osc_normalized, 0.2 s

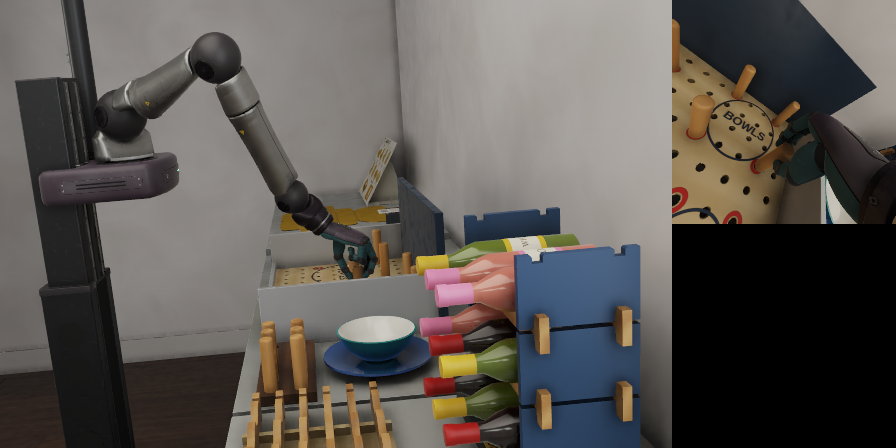R 568 -78 126, 10 0 -99, 99 2 10, 17, tips 14 30 124, 23 63 125, 6 63 125, -10 43 56, -22 42 51. Base. Camera 497 -1664 556, 2 98 -19, 100 -4 -8

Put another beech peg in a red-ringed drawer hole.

[0.001, 0.004, 0.035, 0.000, 0.000, 0.000, 0.95, 0.000, 0.000, 0.000, 0.000, 0.000, 0.000, 0.000, 0.000, 0.000, 0.000, 0.000, 0.000, 0.000, 0.000, 0.000, 0.000, 0.000, 0.000]
